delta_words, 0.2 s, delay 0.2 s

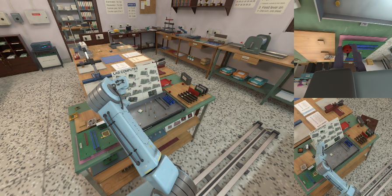R -196 573 610, -15 97 -20, 78 -1 -62, 19. Base. Camera 667, 0 62 79, 100 0 0

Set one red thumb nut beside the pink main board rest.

R left 2 down 68 tipaway 0 close 19
